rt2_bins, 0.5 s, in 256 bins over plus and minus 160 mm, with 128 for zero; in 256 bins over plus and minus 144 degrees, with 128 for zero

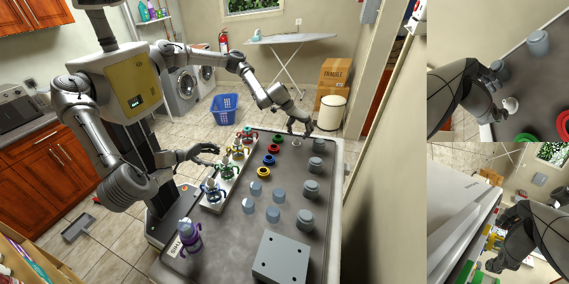R 418 38 51, 93 21 -29, -22 98 0, 77, tips 11 4 133, 25 98 136, 7 98 135, -11 98 131. L 735 321 64, 0 0 -100, -100 -2 0, 45, tips 14 -20 134, 25 -81 135, 6 -81 135, -11 -82 132. Base. Camera 841 -505 658, -48 64 -60, 85 49 -16

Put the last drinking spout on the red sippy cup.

0 129 73 128 128 128 128 65 128 128 128 128 128 128 128 128 128 128 128 128 128 128 128 128 128 128 146 128 128 128 128 128 128 128 128 128 128 128 128 128 128 128
